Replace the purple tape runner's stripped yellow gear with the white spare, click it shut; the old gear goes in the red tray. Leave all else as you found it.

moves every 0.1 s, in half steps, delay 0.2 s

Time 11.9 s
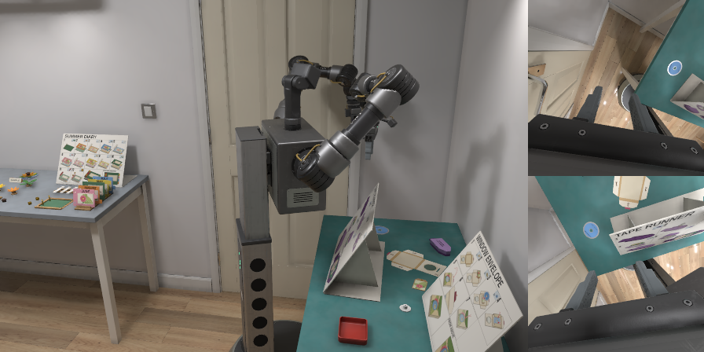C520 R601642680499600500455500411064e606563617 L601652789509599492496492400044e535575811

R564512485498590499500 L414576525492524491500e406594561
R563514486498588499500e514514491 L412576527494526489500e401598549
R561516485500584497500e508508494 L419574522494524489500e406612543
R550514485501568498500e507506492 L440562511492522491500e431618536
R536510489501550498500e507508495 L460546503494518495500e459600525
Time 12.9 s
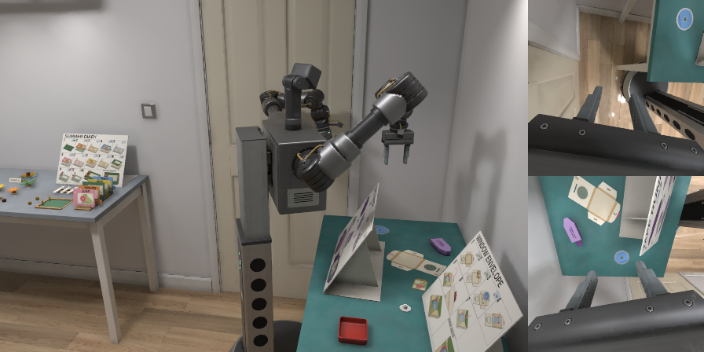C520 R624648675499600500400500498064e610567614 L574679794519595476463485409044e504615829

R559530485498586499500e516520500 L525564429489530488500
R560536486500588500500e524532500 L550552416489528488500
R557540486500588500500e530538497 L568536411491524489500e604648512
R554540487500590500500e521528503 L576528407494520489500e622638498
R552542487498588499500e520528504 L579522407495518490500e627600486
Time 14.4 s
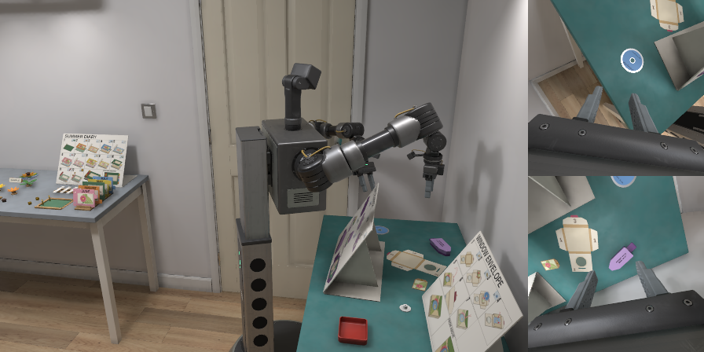C520 R657679667500600500550500586064e626591616 L617704737520583448418486445044e560652818

R524562494500586500500 L575522412494518492500
R522562493500578500500 L575522412492518491500
R521564494500566497500 L576522410492518491500
R521564494500550497500 L576520410492518491500
R521562494500534500500 L575520412495518490500
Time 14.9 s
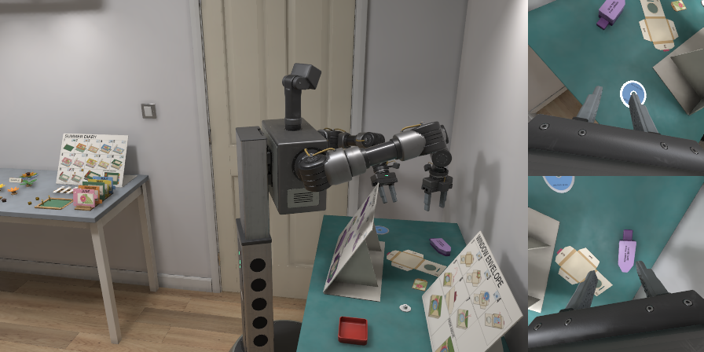C520 R663696665500600500596500528064e632609616 L638710714517578440408490461044e583661798

R521562494500520500500 L575522412494518489500
R520562496 L577522413494518489500
R520556496 L577522413492518491500
R518550495 L575520414494518492500
R514542496 L569518422494516492500
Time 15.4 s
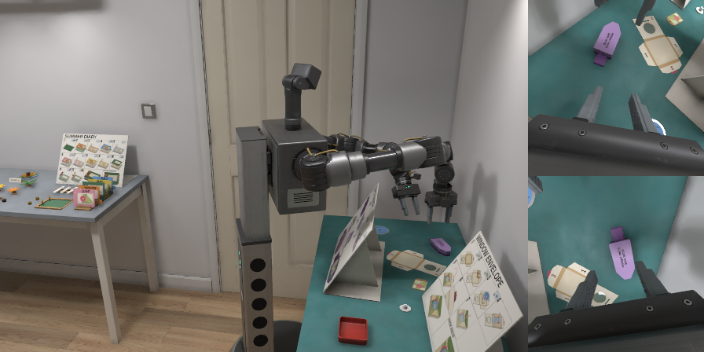C520 R668711664500600500599500512064e633621619 L656715693512574434403495477044e598662775

R511534496 L557516433495512493500
R508524499 L544510450495508493500
R506518500 L529506467497506495500
L516502485
hold
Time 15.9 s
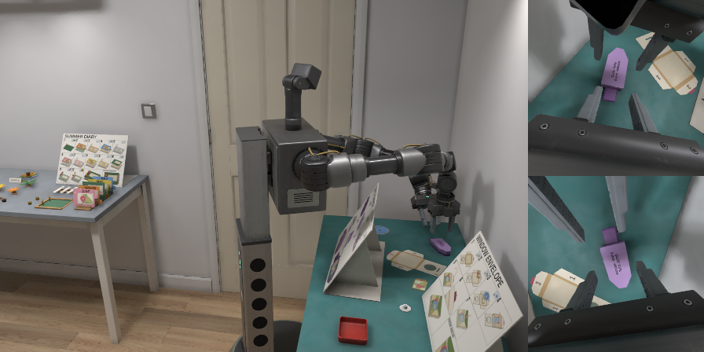C520 R671719664500600500599500512064e633626621 L668719678509571430401499487044e607658755

hold
L499500502
R500500500
R499508504 L498510499
R498522511 L498526493
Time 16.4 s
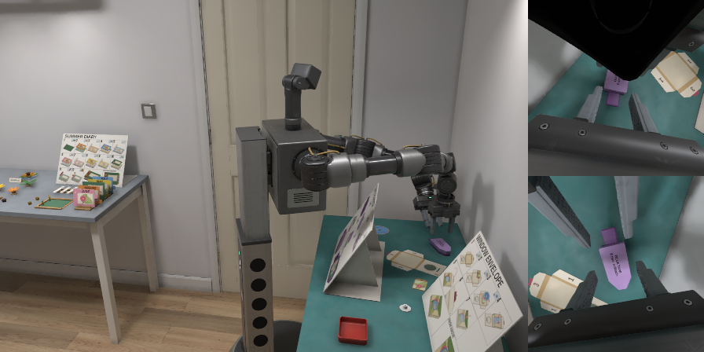C520 R671719664500600500599500512064e633627621 L670719677509571430401501487044e608657751

R495536517 L499544489
R495546517 L499552486
R498546511 L501552487
R498542506 L499546489
R499530502 L502534491
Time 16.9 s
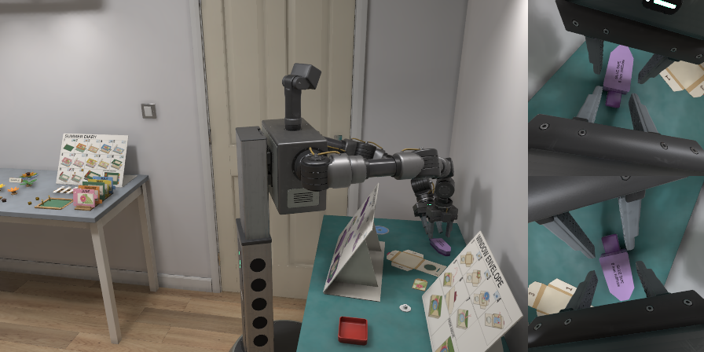C520 R671726666500600500599500512064e633631624 L670727675509571430401500487044e607660747

R500520500 L500520494500500500500
L500508497
R500502500 L500502500
hold
hold
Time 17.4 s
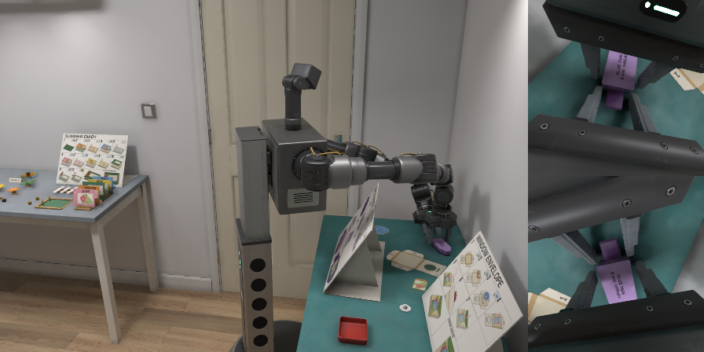C520 R671732667500600500599500512064e632636626 L670733674509571430401500487044e607663740

R500500500500500500460 L500498500500500500460
R500500500500500500460 L500500500500500500460
R499500502500500500460 L500500500500500500460
R500500500500500500460 L498500499500500500472
R500500500500500500490
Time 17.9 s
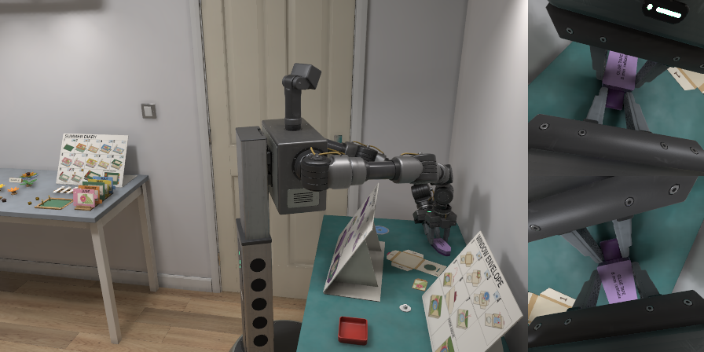C520 R671732667500600500599500512050e632636626 L670733674509571430401500487027e607663740

R500500500500500500490
R500494500500500500490
R500486500
R500476500 L500500500
R500468503
R500466500
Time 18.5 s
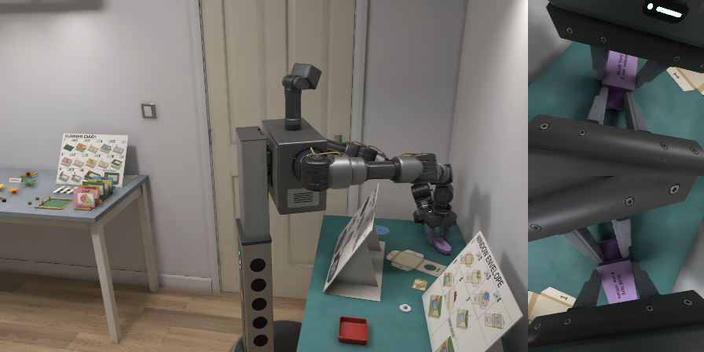C520 R671731667500600500599500512050e632636626 L670733674509570429401500487027e607663741

R497468500
R500474500
R500486500
hold
hold
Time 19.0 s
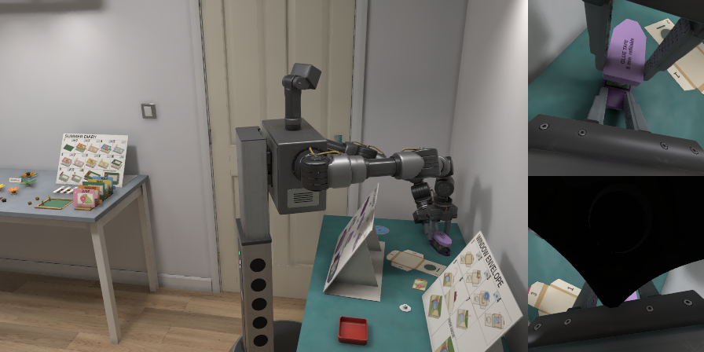C520 R671724667500600500599500512050e633631624 L670733674509570429401500487027e607663741

hold
R486490501500496500500
R469480505500490500500
R447472509500482500500
R430474513500478500500e501468474
R420496518502474501500
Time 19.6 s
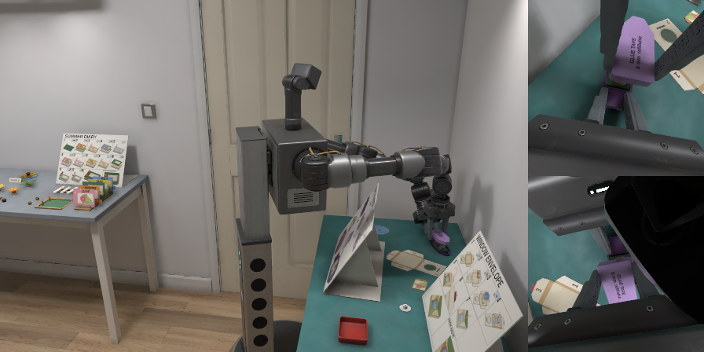C520 R666721668500600500598500518050e633628621 L670733674509570429401500488027e607663741

R421524521502472501500
R433548521500474503500
R454554516499482502500
R475552510
R490546505500496500500
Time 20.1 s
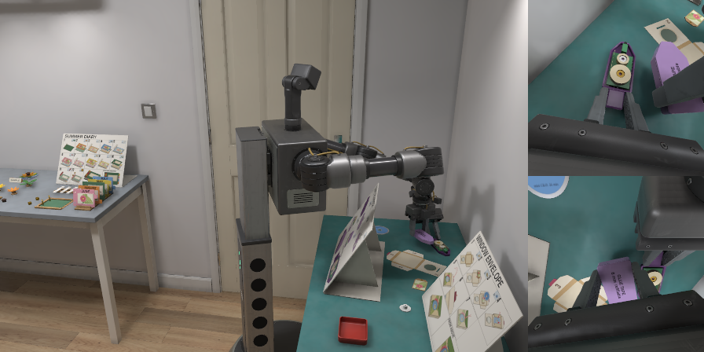C520 R649726672500600500593500538050e634629620 L670733674509570429401500487027e607663741

R497536500
R501526498
R500514500
R500506500
hold
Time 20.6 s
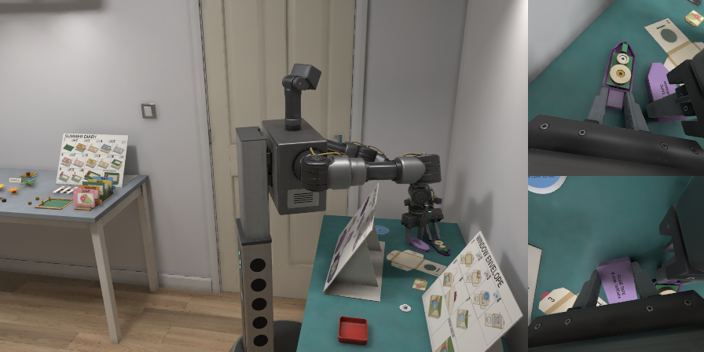C520 R648734672500600500592500539050e633635621 L670733674509570429401500487027e607663741

hold
R500500500500500500511
hold
hold
hold
R500490500
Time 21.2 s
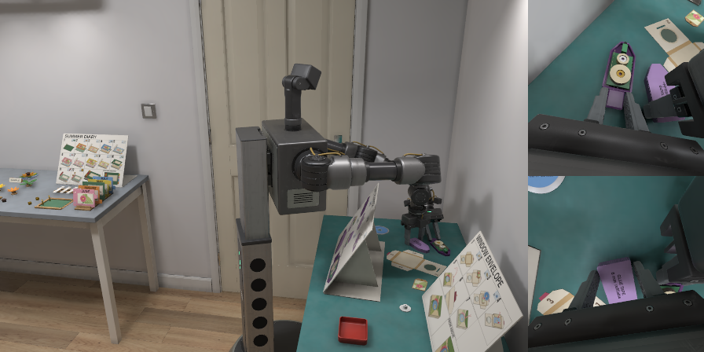C520 R648734672500600500592500539061e633635621 L670733674509570429401500487027e607663741

R500470500
R502450494500502500488
R506442487500504500500
R525450474500512500500e501460477
R551470463500522500500
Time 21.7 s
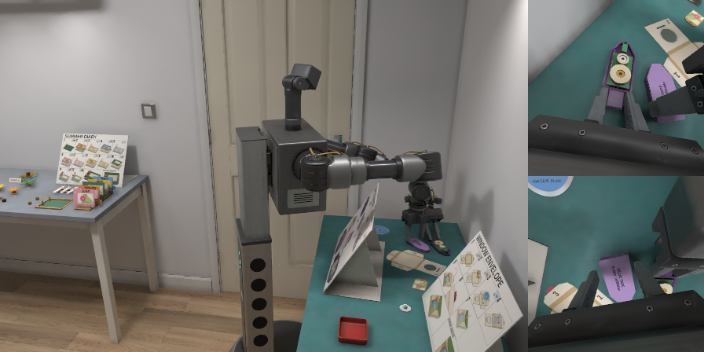C520 R648727671500600500592500538049e634630619 L670733674509570429401500487027e607663741

R578488462500530500500
R591500476500530500500
R587504489500526500500
R568504496500520500500
R542502497500512500500
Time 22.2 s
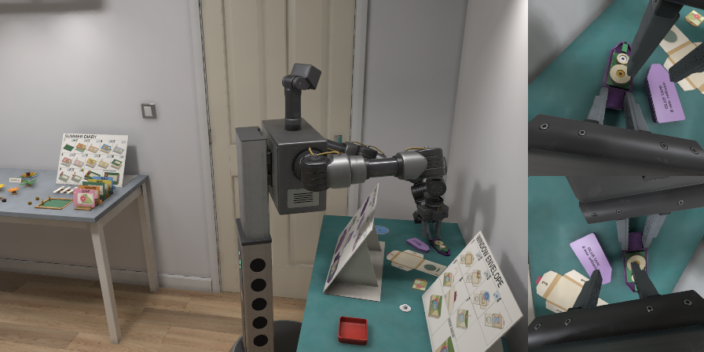C520 R663723665500600500598500520049e634628617 L670733674509570429401500487027e607663741

hold
R506500500498502499500
R500500500
hold
R500502500
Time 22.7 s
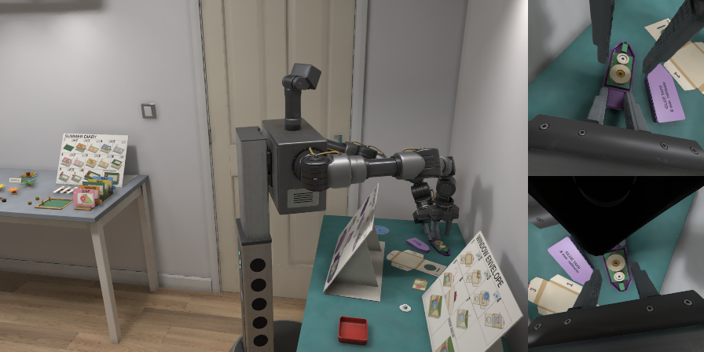C520 R671723665500600500599500512049e633630622 L670733674509570429401500487027e607663741

R500518500
R498534499
R498544499
R500540500
R500528503
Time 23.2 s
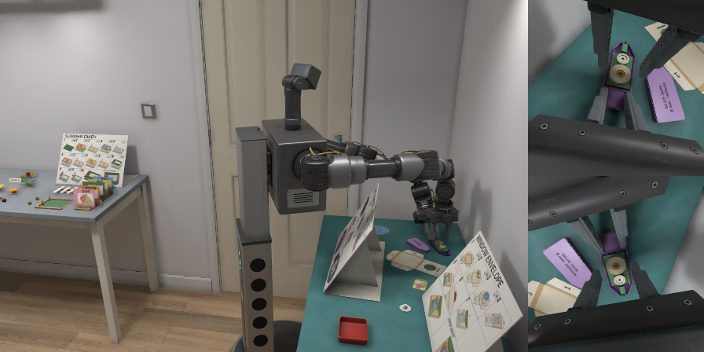C520 R671728665500600500599500512049e633634624 L670733674509570429401500487027e607663741

R499514502
hold
hold
R500500500
R500500500501500498460
R500500500501500498460
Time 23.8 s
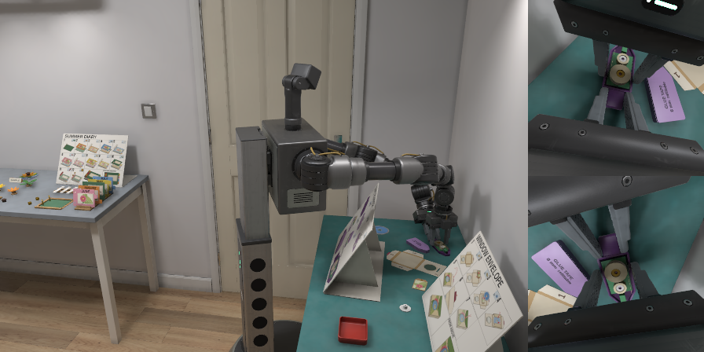C520 R671732665500600500599500512049e633637625 L670733674509570429401500487027e607663741

R500500500500500500460
R500500500500500500490
R500490500500500500490
R500474500500500500490
R501460496
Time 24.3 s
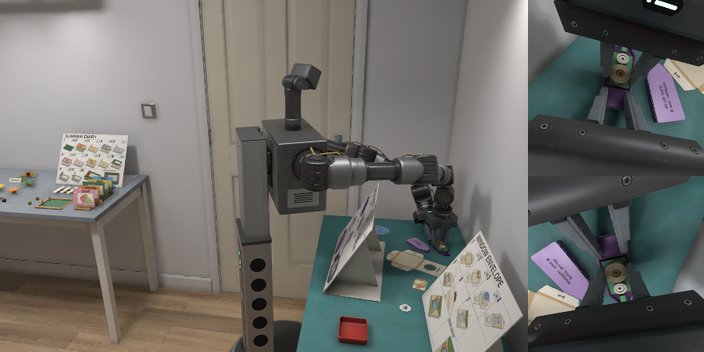C520 R671732665500600500599500512034e633637624 L670733674509570429401500487027e607663741

R499458486
R501466466500498500500
R502482440500496500500e506474441
R504496416500496500500
R503506399502496501500
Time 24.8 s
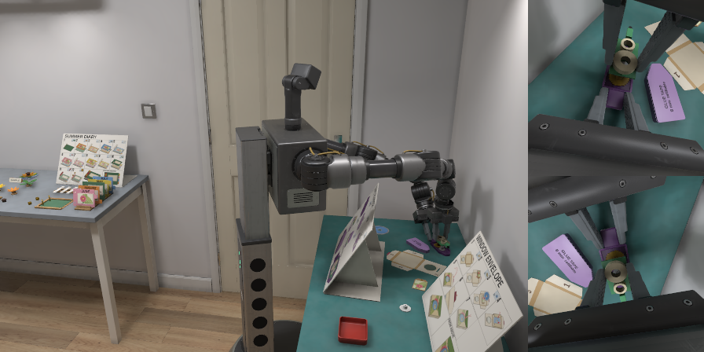C520 R671725662501600500599499513034e634631620 L670733674509570429401500487027e607663741

R502510401502496501500
R503514412499496502500
R502524438
R501536469
R499540489
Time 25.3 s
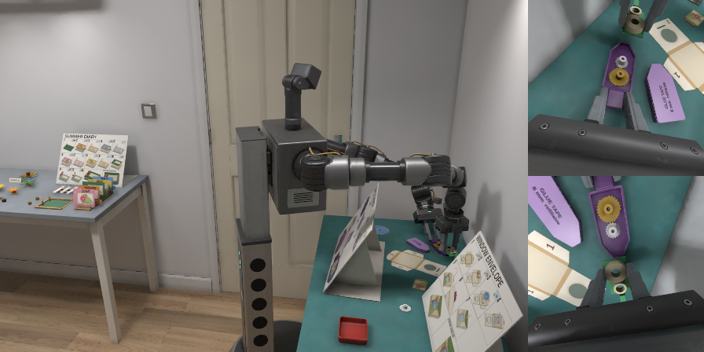C520 R672726641500600501599500516034e634629601 L670733674509570430401500487027e607663741

R500534500
R500520500
R500510500501498498500
hold
hold
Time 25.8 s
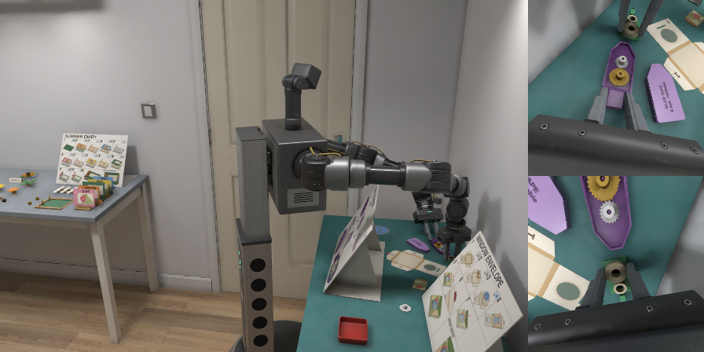C520 R672733637500600500599500517034e634634599 L670733674509570429401500487027e607663740

hold
R499500502500500500510
hold
hold
hold
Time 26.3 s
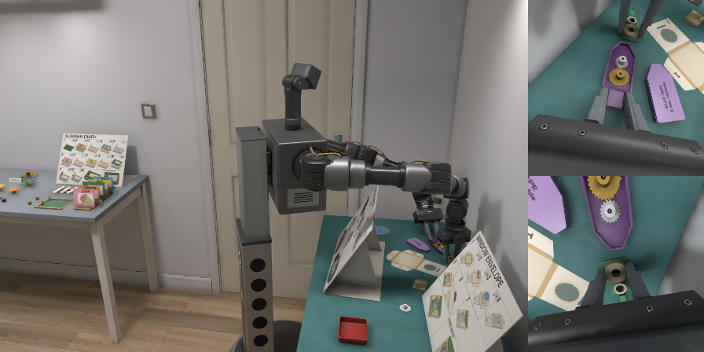C520 R672734637500600500598500517044e634635599 L670733674509570429401500487027e607663740

R500496500
R500478500
R500460503500502500479
R501448514e500460506
R498450533
R497466567500502500500
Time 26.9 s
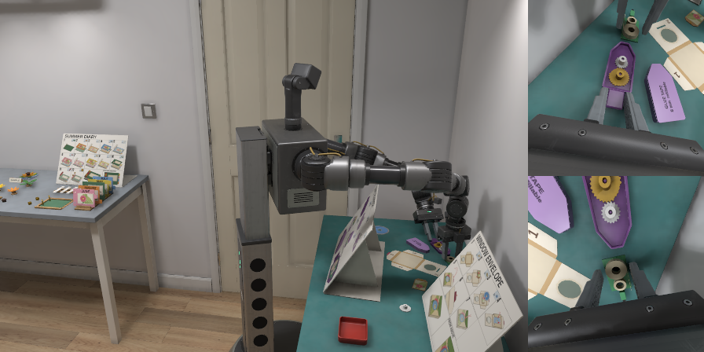C520 R672729637500600500599500517044e634630598 L670733674509570429401500487027e607663740

R496486592499504502500
R495498605499506502500
R497500601
R497500580500504500500
R498500557
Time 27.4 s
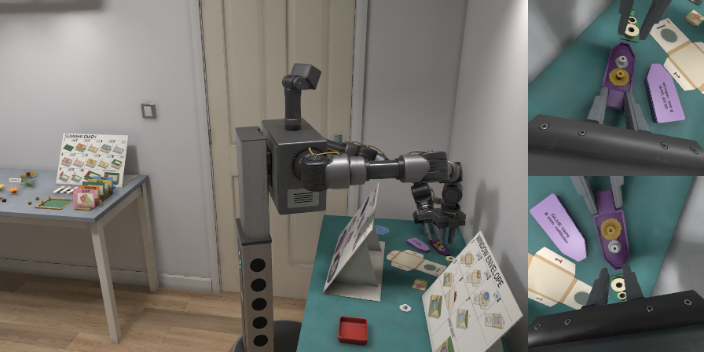C520 R671724653500600500599500514023e634629611 L670733674509570430401500487027e607663741

R499500528501502498500
hold
hold
hold
hold
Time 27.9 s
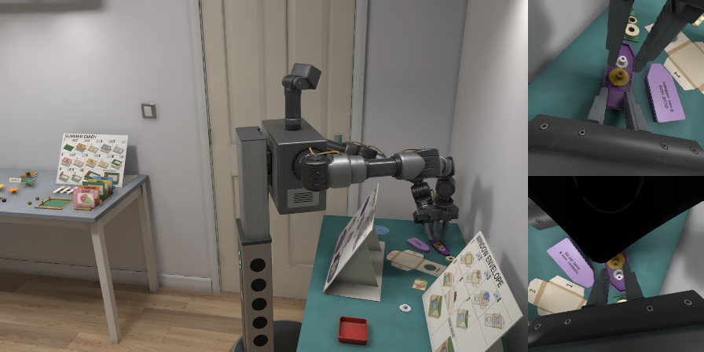C520 R671724665500600500599500512023e633630622 L670733674509570430401500487027e607663741

R500516500
R500534500
R498544499
R500540500
R500528500
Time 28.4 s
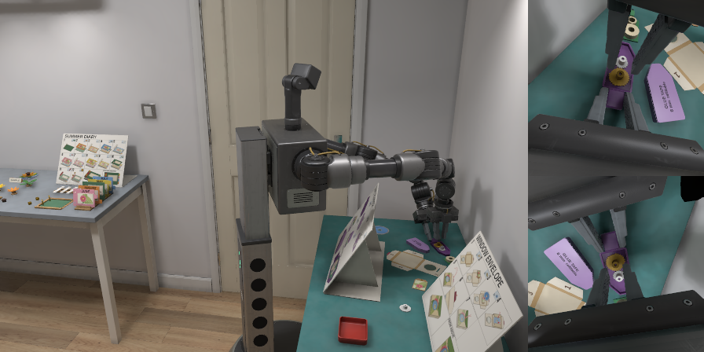C520 R671727665500600500599500512023e633633623 L670733674509570430401500487027e607663741

R500514500
R500504500
hold
R500500500500500500477
hold
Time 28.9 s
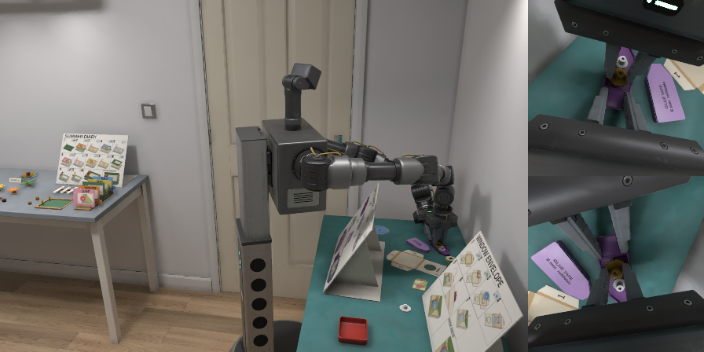C520 R671733665500600500599500512023e633637624 L670733674509570430401500487027e607663741

hold
hold
hold
hold
R500490500
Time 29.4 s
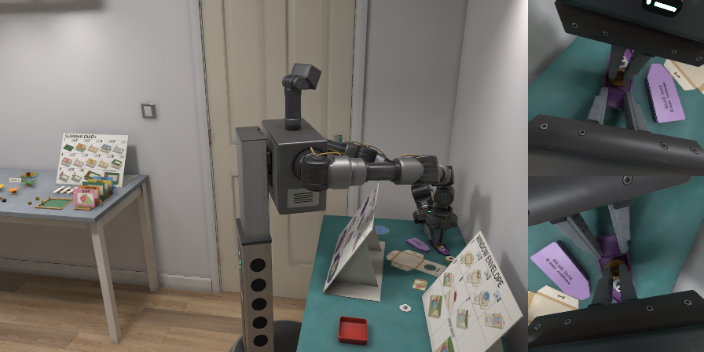C520 R671732665500600500599500512012e633637624 L670733674509570430401500487027e607663741

R498472499
R495456493
R489454482e504456469
R475464462e503462442
R459480435e507470407
R443494410
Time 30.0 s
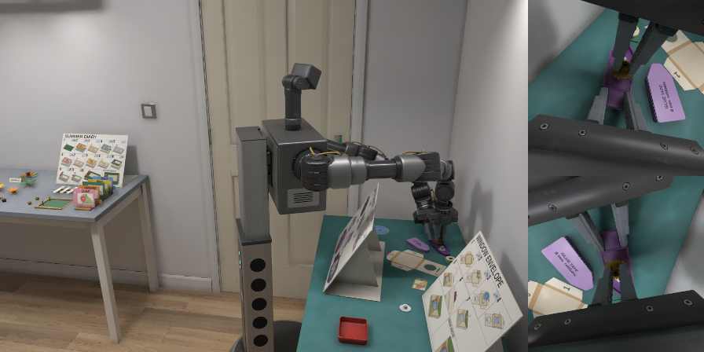C520 R670725663501600500599499512012e634629618 L670733674509570430401500487027e607663740

R437498399
R432498395
R432498395
R432498398
R432500395
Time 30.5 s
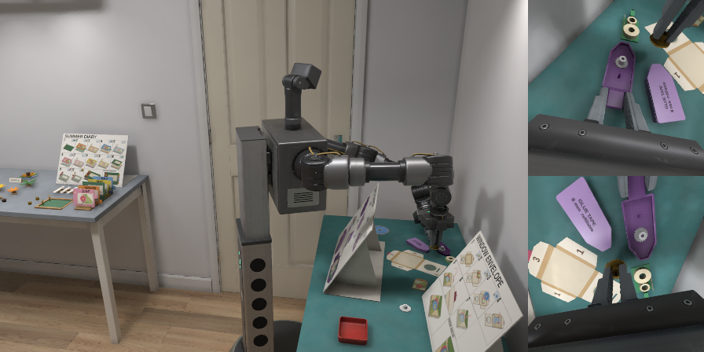C520 R658723643501600500599499512012e633627594 L670733674509570430401500487027e607663740

R432498395e459490395
R432498392
R432498395
R434498397
R432498395
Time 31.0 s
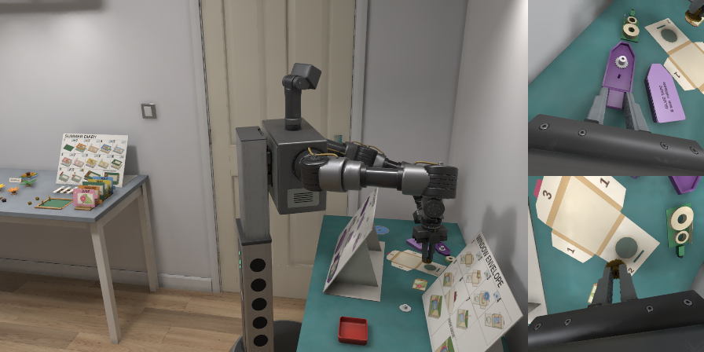C520 R642723618501600500599499513012e625625567 L670733674509570429401500487027e607663741

R432498395
R431500394
R431500397e406502413
R430498401
R424498404
